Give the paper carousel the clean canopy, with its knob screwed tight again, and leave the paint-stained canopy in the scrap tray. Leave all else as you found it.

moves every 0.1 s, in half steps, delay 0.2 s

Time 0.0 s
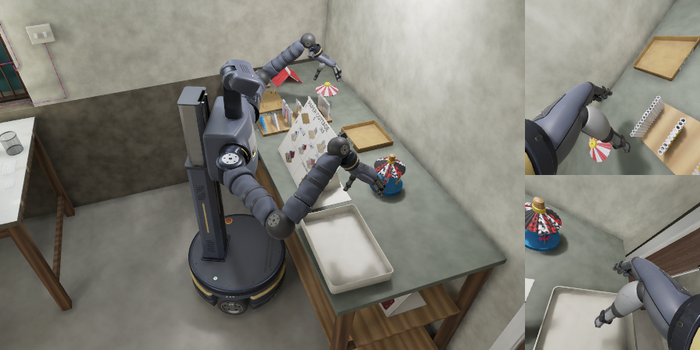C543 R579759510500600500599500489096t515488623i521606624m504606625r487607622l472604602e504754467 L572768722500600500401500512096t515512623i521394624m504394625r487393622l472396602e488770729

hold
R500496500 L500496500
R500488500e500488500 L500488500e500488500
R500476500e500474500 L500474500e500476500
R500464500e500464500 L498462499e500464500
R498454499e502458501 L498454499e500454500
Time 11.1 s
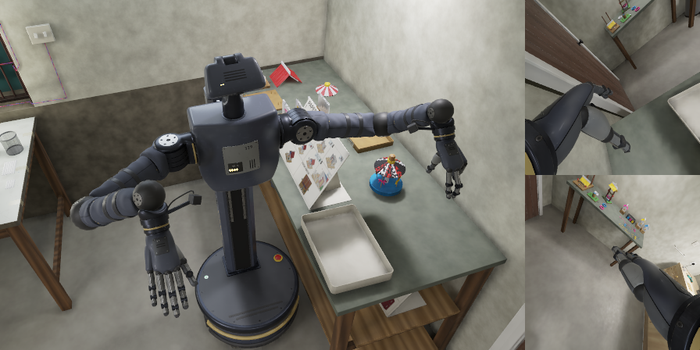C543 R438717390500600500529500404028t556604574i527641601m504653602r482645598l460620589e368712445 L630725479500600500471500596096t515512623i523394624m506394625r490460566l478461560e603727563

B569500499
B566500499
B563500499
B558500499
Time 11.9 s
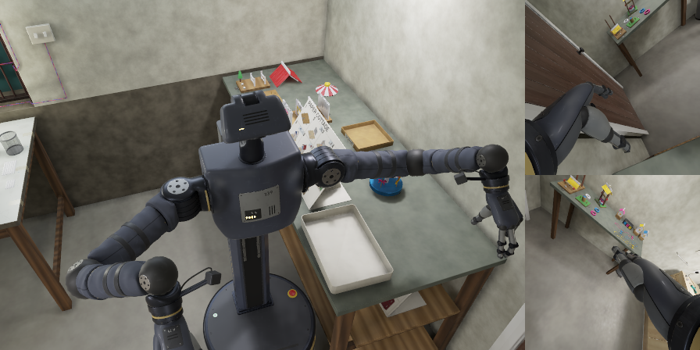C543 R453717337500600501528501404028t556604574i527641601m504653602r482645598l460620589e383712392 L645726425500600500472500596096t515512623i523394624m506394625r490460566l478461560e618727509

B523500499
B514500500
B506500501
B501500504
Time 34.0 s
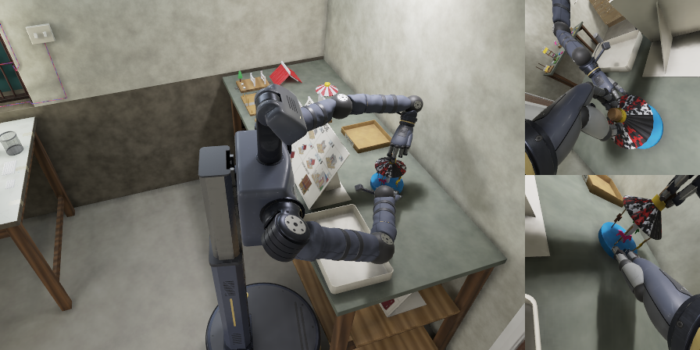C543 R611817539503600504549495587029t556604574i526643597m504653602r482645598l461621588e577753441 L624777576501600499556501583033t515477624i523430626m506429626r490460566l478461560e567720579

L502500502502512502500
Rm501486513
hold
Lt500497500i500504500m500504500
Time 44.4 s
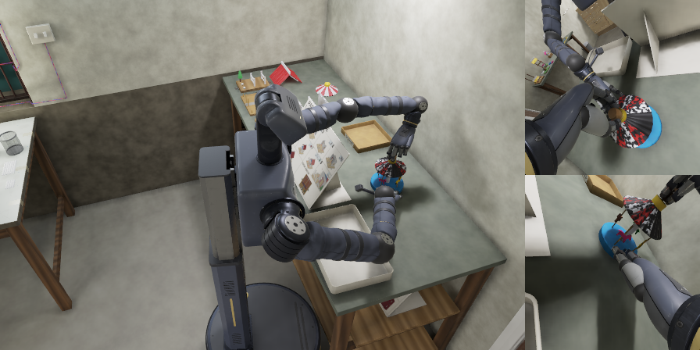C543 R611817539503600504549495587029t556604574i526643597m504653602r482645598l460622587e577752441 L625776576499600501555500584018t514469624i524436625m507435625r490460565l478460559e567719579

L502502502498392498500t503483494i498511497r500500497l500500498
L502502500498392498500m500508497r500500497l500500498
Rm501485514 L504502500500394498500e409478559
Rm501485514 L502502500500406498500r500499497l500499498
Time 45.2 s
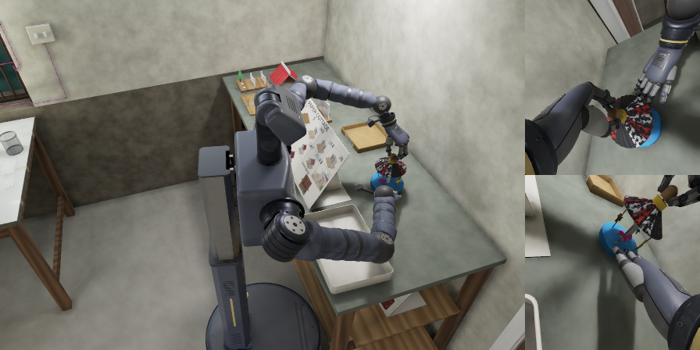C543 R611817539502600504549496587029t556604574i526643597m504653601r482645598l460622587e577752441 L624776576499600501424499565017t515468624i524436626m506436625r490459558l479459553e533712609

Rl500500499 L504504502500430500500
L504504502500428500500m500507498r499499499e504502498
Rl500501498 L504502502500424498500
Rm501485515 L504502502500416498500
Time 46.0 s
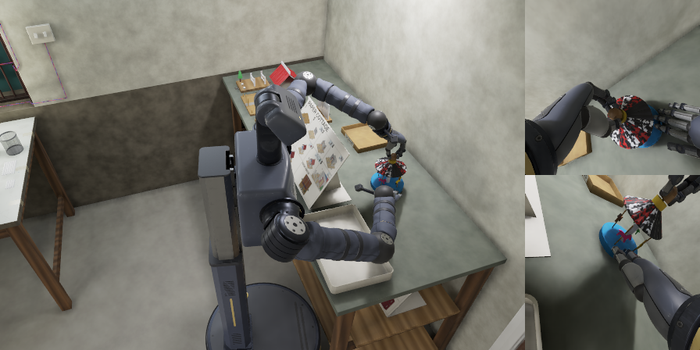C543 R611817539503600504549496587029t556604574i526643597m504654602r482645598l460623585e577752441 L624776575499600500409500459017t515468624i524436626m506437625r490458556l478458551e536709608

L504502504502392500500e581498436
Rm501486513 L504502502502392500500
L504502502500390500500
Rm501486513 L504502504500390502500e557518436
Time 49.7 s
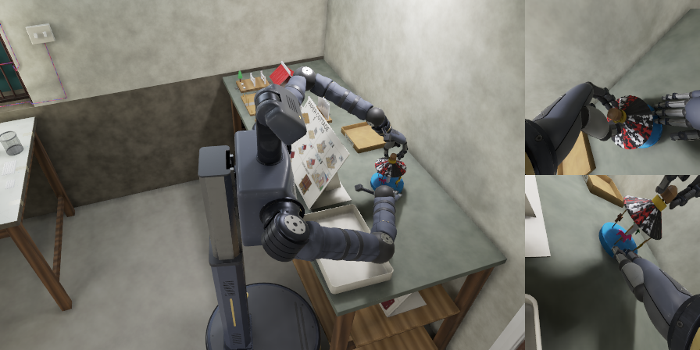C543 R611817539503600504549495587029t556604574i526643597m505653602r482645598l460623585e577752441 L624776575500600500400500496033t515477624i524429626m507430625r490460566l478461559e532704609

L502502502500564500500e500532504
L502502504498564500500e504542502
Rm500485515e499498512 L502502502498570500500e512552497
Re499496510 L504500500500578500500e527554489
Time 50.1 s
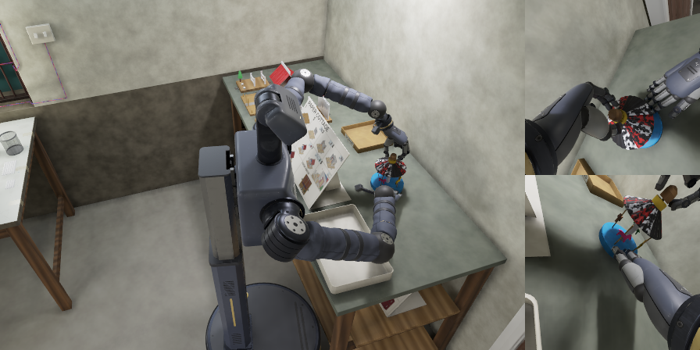C543 R611817539503600504549495587029t556604574i526643597m505653602r482645598l460623585e577752441 L624776576499600501409499542033t515477624i524429626m507430625r490460566l478461559e531707610

L502504500500584500500
Rm500484515 L502504500500594500500
Rm500483515 L504500500500604500500
L504500500500608502500
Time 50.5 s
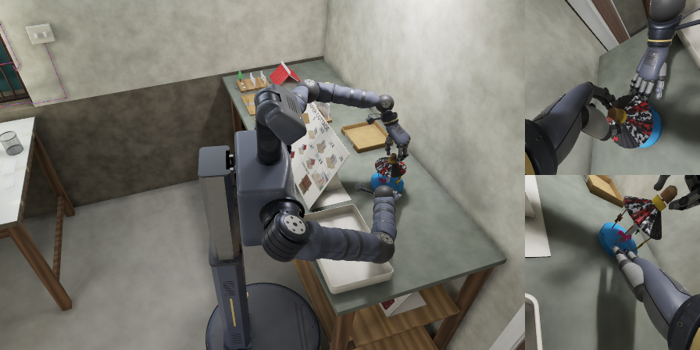C543 R611817539503600504549495587029t556604574i526643597m504653602r482645598l460623585e577752441 L624777576500600501447499585033t515477624i524429626m507430625r490460566l478461559e536717608

Rm500484514 L504502500500608502500
Rm500486513 L504502500500608500500e607498395
L504502500502604500500
L504498500502584500500
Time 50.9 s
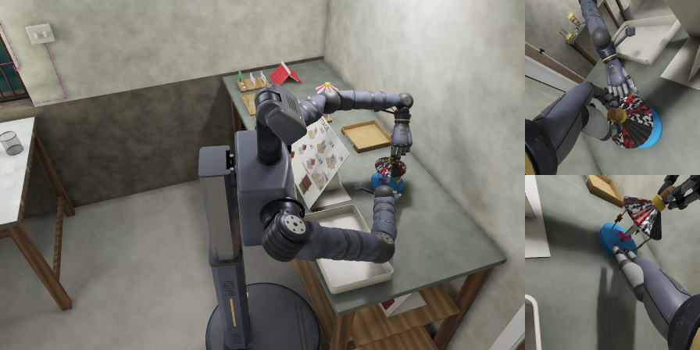C543 R611817539503600504549495587029t556604574i526643597m504653603r482645598l460623585e577752441 L625777576500600499523500597033t515477624i524429626m507430625r490460566l478461559e555721594

Rm500486513 L502498500502560502500
Rm500486513 L502498502504532502500
L502500502504512500500
Rm500486513
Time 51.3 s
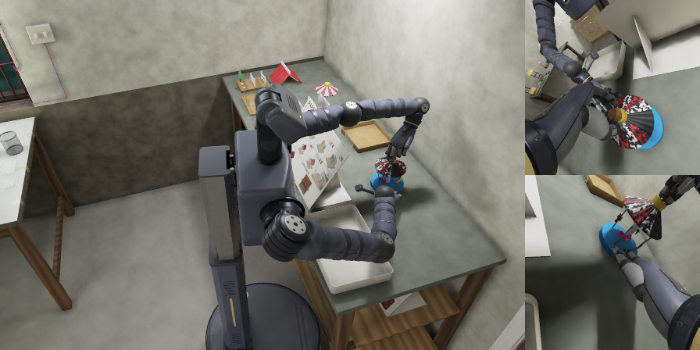C543 R611817539503600504549495587029t556604574i526643597m504653602r482645598l460623585e577752441 L625776575500600498570501571033t515477624i524429626m507430625r490460566l478461559e571721571

hold
L504500502t500494500i500506500m500505500
L504500500502498500500
L504500500i500506500m500505500
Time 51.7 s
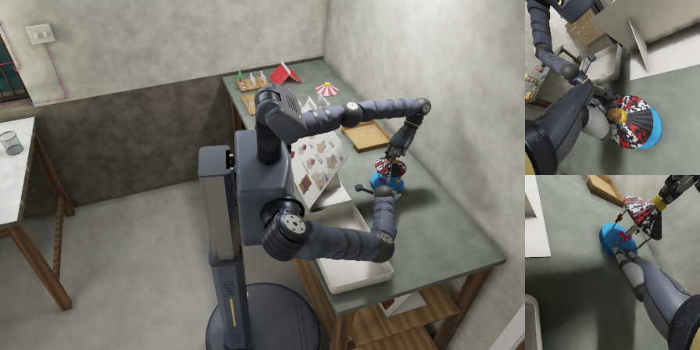C543 R611817539503600504549495587029t556604574i526643597m504653602r482645598l460623585e577752441 L625776576500600500572500570033t515477625i524429626m507430625r490460566l478461559e572720569

Rm500486513 L504500502500496500500t500495500i499506500m500505500
Li499504500m500505500
L502502502500496500500t500498500i499501500m500501500
Lt501493498i499506498m500504498r500500499l501500499
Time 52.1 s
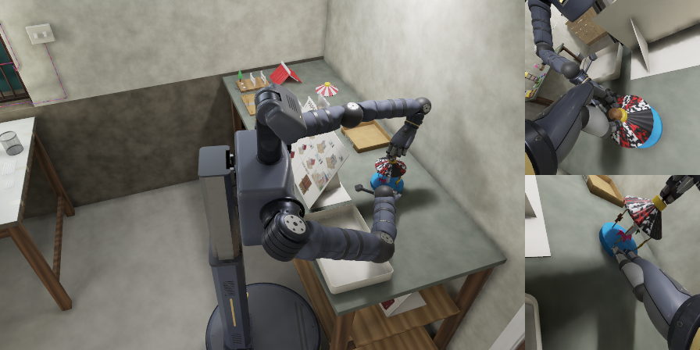C543 R611817539503600504549495587029t556604574i526643597m504653602r482645598l460623585e577752441 L625776576500600500570500571021t515471625i524435626m507435626r490460566l478461559e572720569

L502502502500496500500t502486495i499509497m499507496r500500497l501499498
Rm500485513 L502502502500492500500t502482493i499512496m499511495l501499497
L502502502500474500500t502483494m499510496r500500497e484492539
Re497504508 L502502502500452500500t502483495r500500497l500500498
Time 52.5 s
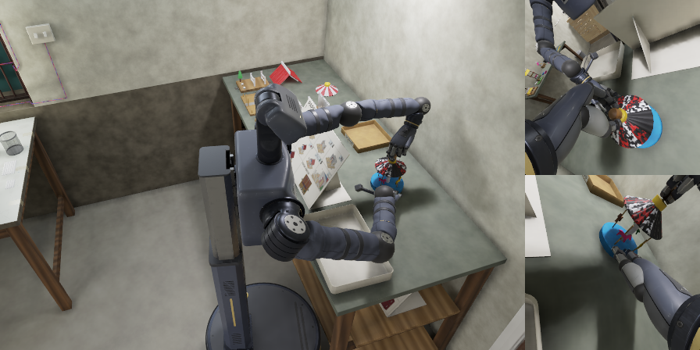C543 R611817539502600504549495587029t556604574i526643597m504653602r482645598l460623585e577752441 L625776576500600501568500573018t515469624i524436626m506436625r490460564l479461558e572720571

Rm500485514 L502502504500424500500r500500497l500500498e438490596
Rm500484514 L502500504500402498500r500500497l500500498
L502502502500394498500
L500502502498392498500i497511497r500499497l500499498e396490594
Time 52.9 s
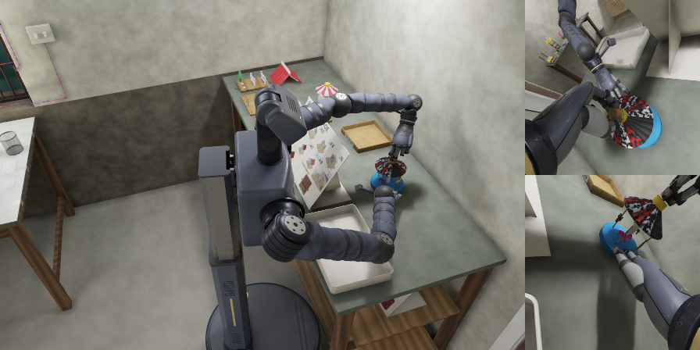C543 R611817539502600504549496587029t556604574i526643597m504653601r482645598l460623585e577753441 L625776576499600501532499595017t514469624i525437625m505437625r490460561l479460555e564719584

L502502502498390498500
Rm501484515 L502502500500394498500
Re499500510 L502502500500406498500m500508497r500499498l500499498e432472539
L502502502500416498500
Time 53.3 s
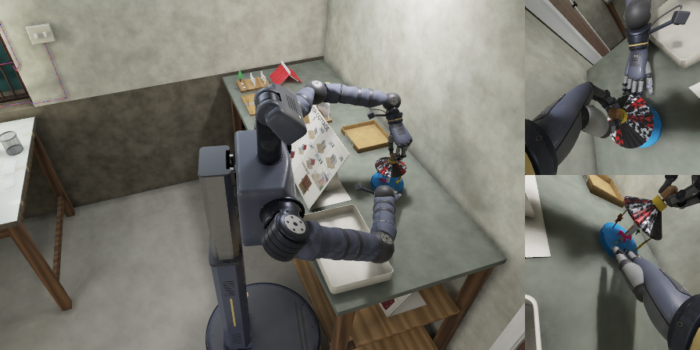C543 R611817539502600504549496587029t556604574i526643597m504653602r482645598l460623585e577752441 L625776576499600501455499589017t514469624i524437626m505438625r490459558l478459553e543716604

Rm501485514 L502502502500424500500
L502502500498428500500t503482494r499498499
L504504500500430500500
Rm500485514 L502504500500432500500
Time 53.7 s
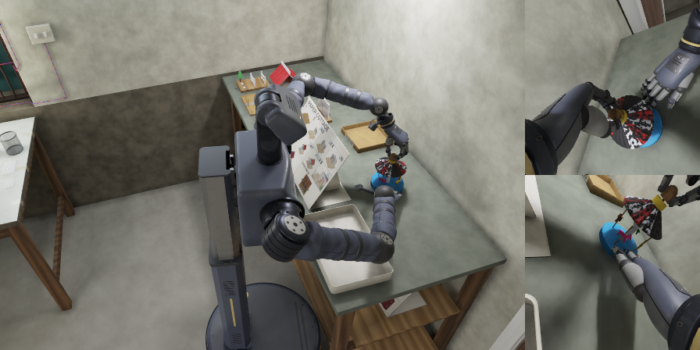C543 R611817539502600504549496587029t556604574i526643597m505653602r482645598l460623585e577752441 L624776576499600501412499548017t514469624i524437626m505438625r490459556l478458551e531711610

L502502500500428500500
L504502502500424500500
L506502501502418500500
L506502501502406498500
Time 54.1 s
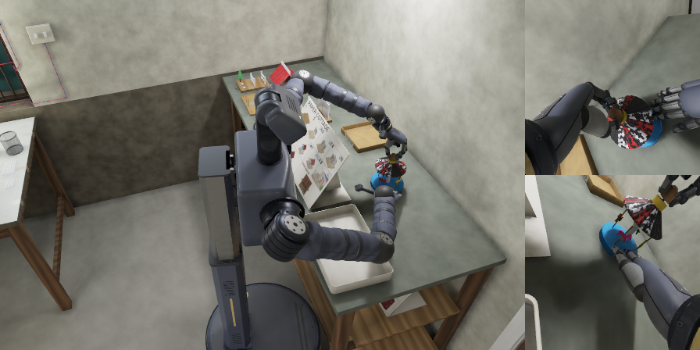C543 R611817539502600504549496587029t556604574i526643597m504653602r482645598l460623585e577752441 L624776576499600500400499499017t514469624i524437626m505438625r490457556l478458551e530708610

L506502503500396498500
L506502503500392500500m501507497
L506502501502392500500e580496444
L506502501502392500500
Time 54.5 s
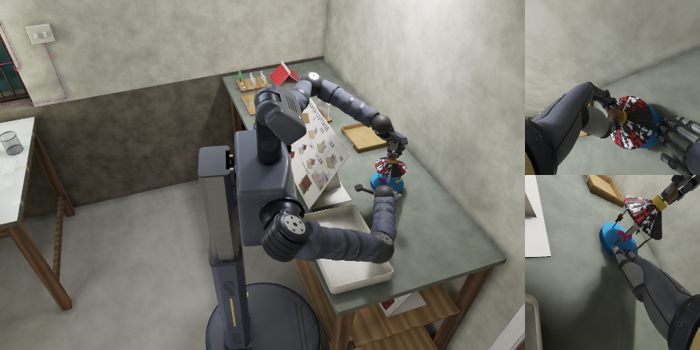C543 R611817539502600504549496587029t556604574i526643597m504653602r482645598l460623585e577752441 L624776576500600500424500435017t514470624i524438626m505438625r490457556l478458551e539708606

L504502502500392500500
Rm501485515 L504502502500392502500e567514435
L504502500500392502500
L504502500500392502500e556506429
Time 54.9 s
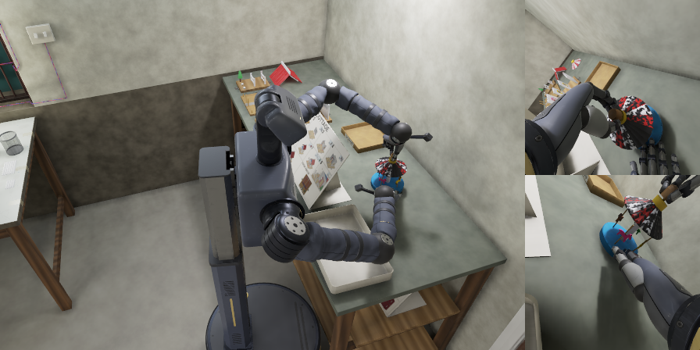C543 R611817539502600504549496587029t556604574i526643597m505654601r482645598l460623585e577753441 L625776576501600500493500400017t513470624i524438626m507438625r490457556l478458551e555709594

L502504500500392500500t506481494e554488425
L502502502500392500500e548494429
L504502502500400500500e535510437
Rm499485514 L504502502498420500500
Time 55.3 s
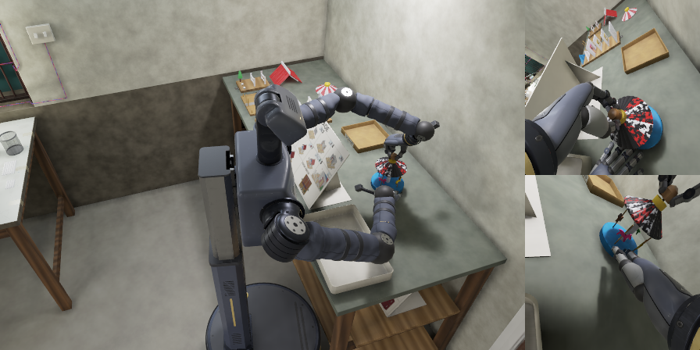C543 R611817539503600504549495587029t556604574i526643597m505654602r482645598l460623585e577753441 L625776576500600501566501425017t513470624i524438626m507437625r490457556l478458551e567710579

L502502502498446500500
L502502502500474500500
hold
Rm500486513
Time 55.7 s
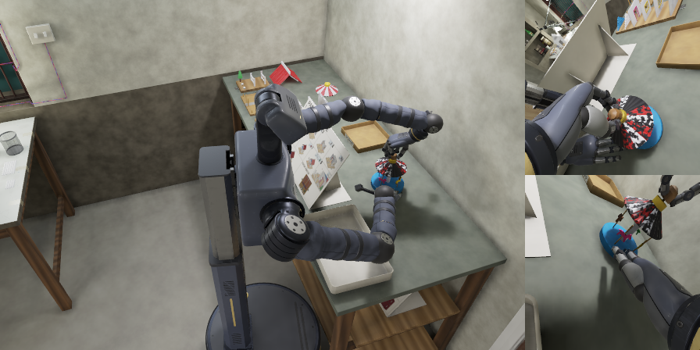C543 R611817539503600504549495587029t556604574i526643597m504653602r482645598l460623585e577752441 L625776576500600501595501468017t514470624i524438626m507437625r490457556l478458551e573713569

Rm500487512
Lt504488497i499506498m500504499
Rm499486513 L504502502498502500500t501498500i500501500m500501500
Lt500501500i500499500m500499500
L504504502500504500500t500503500i500498500m500498500
Rm500485514 L504504500500512500500t500503500i499497500m500496500
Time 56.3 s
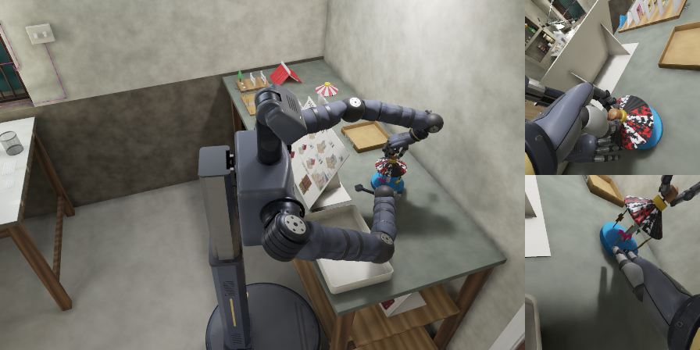C543 R611817539502600504549496587029t556604574i526643597m505654601r482645598l460623585e577752441 L625776576500600501595501468018t514470624i525437626m507437625r490457556l478458551e573714569

L504502500500530500500t500506500i500492500m500494500r500501501l500501501
L502502500500554500500t501504500i500494500m500494500r500501502
L502502500500580500500t501503500r500502506l501502505e480462538
L500500500500598502500t501501500m500499500r500501504l501501504
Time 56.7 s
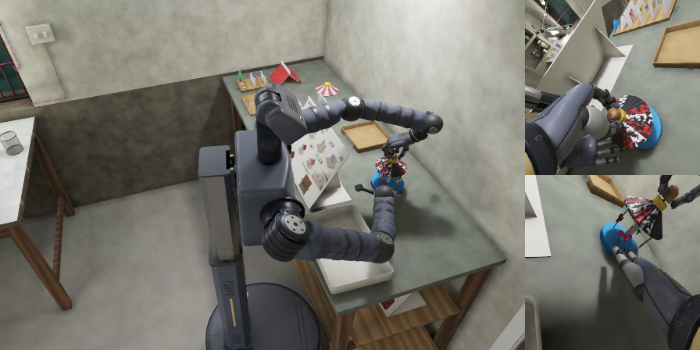C543 R611817539502600504549496587029t556604574i526643597m504654602r482645598l460623585e577752441 L625776576500600500591500458027t513474624i524433626m507432625r490457556l478459551e572713570

L500500500500604502500
L500502500498606500500i499500499r501502503l501501503e456462558
L500502500498606500500r501502503
L500502500500606502500r500501503
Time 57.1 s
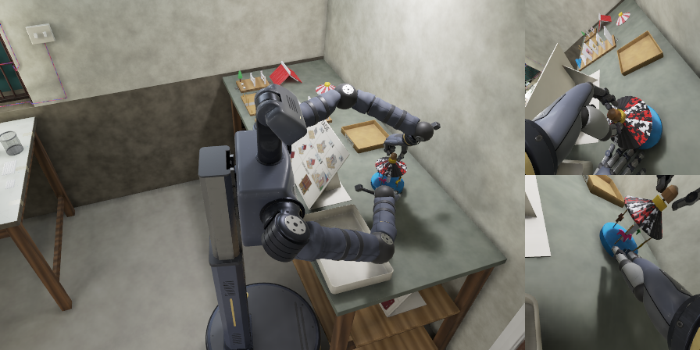C543 R611817539502600504549495587029t556604574i526643597m504654602r482645598l460623585e577752441 L625776576500600501544501410033t514477624i524429626m507429625r490459561l478460555e566705580

L500502500500606502500l500500502
L500502500500606502500r500499501
Rm500485514 L500502500498604500500r500499501
L502502502498604500500r500499501
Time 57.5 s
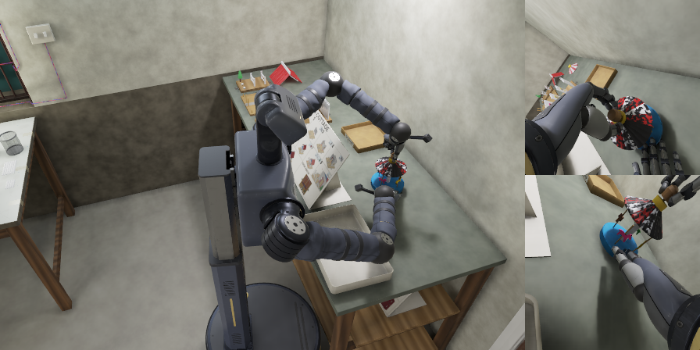C543 R611817539502600504549495587029t556604574i526643597m504654602r482645598l460623585e577753441 L625776576500600501467500406033t515477624i523429625m507429625r490461564l479461558e554700593

L502502502498606500500
L502502502500600500500r500500501
L502502502500586500500
L502502502498574502500
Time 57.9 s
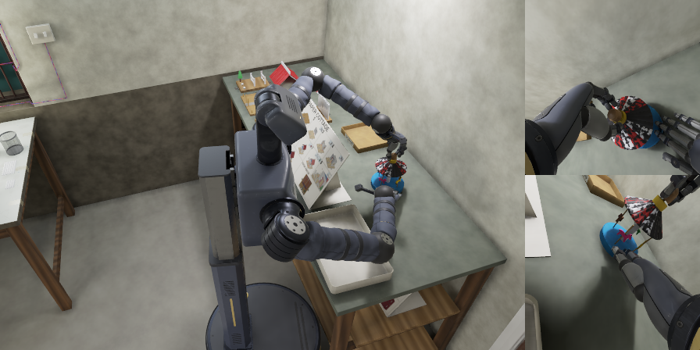C543 R611817539502600504549496587029t556604574i526643597m504654602r482645598l460623585e577753441 L625776575499600501410500456033t515477624i523429625m507429625r490460566l479461559e538702606

L504502502498568502500e487504507
L504502502498564500500
L504500504500562500500e498524504
Rm500484514 L502502504500564500500e504542502
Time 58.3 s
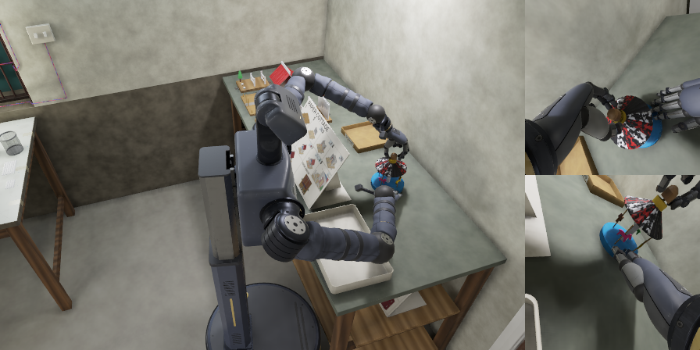C543 R611817539502600504549496587029t556604574i526643597m504654602r482645598l460623585e577752441 L625776575499600501401499513033t515477624i523429625m507429625r490460566l479461559e531704609

L502502500500570500500e512554499
Re499498512 L502502500498578500500e525558489
L502502500498584502500e545556476
Rm500484514 L502502500500594500500
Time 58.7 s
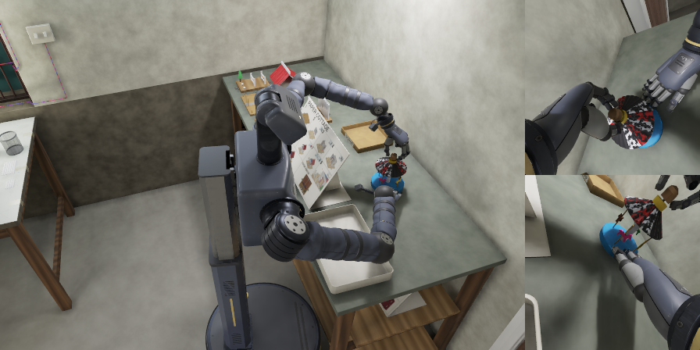C543 R611817539503600504549495587029t556604574i526643597m504653602r482645598l460623585e577752441 L625776576500600501418499557033t515477624i523429625m507429625r490460566l479461559e532712610

L504502500500604500500
Rm500484514 L504500500500608500500
Rm500484515 L504500498500608500500e604500412
L504500498502608500500
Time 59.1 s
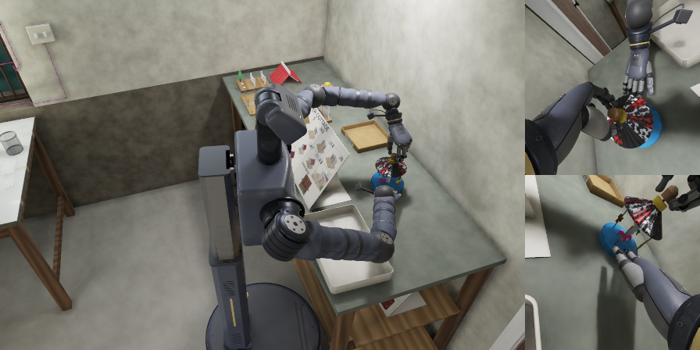C543 R611817539503600504549495587029t556604574i526643597m504653602r482645598l460623585e577752441 L625776576500600501472499596033t515477624i523429625m507429625r490460566l479461559e544721602

L504498500502600500500
Rm500485514 L502500500502580502500
L502498502504556502500
L502496502504530500500
